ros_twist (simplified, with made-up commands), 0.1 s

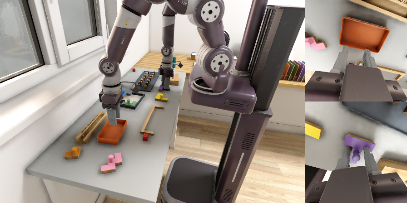R 327 -178 31, 0 0 -100, 63 -78 0, 37. L 388 338 95, 0 -1 -100, 22 -97 1, 38. Base. Camera 53 854 518, 28 -82 -50, -94 -34 3

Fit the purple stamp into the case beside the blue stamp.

right_twist: {linear: {x: 0.000, y: 0.000, z: 0.000}, angular: {x: 0.00, y: 0.00, z: 0.00}}
right_gripper: {position: 0.037}
left_twist: {linear: {x: -0.087, y: 0.214, z: -0.003}, angular: {x: 0.00, y: 0.00, z: 0.00}}
left_gripper: {position: 0.038}
cmd_vel: {linear: {x: 0.000, y: 0.000}, angular: {z: 0.00}}
